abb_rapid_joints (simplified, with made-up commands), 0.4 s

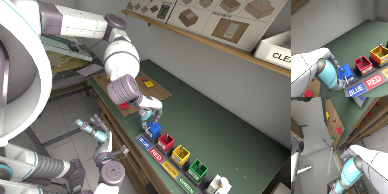R joints -6 44 -32 128 120 -39 37, 224 24 907, -29 82 50, 51 57 -64, 119, tips 21 -14 152, 30 130 154, 6 130 155. L joints 96 17 -107 128 34 -101 122, 459 -104 873, -1 -3 -100, -99 -12 2, 27, tips 22 -24 153, 22 -89 155, 9 -55 79. Torso joints 493. Base. Camera 171 -463 1395, 45 63 -63, 83 -56 3
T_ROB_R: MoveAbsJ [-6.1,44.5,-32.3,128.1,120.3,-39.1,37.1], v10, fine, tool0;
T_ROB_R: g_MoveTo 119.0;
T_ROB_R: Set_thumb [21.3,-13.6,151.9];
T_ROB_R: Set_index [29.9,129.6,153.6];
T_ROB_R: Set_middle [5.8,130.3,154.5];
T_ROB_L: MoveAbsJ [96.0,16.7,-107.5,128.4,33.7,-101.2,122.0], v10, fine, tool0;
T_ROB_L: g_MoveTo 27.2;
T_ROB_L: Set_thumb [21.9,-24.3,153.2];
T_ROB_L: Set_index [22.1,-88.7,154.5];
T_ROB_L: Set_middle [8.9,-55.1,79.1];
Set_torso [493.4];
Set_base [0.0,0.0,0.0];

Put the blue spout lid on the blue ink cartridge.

T_ROB_R: Set_thumb [21.2,-13.5,151.9];
T_ROB_R: Set_index [30.0,129.5,153.6];
T_ROB_R: Set_middle [5.7,130.2,154.5];
T_ROB_L: MoveAbsJ [96.0,16.7,-107.4,128.4,33.7,-101.1,121.9], v10, fine, tool0;
T_ROB_L: Set_thumb [21.9,-23.2,153.2];
T_ROB_L: Set_index [22.1,-89.7,154.5];
T_ROB_L: Set_middle [8.9,-55.1,79.0];
Set_base [0.1,0.0,0.0];
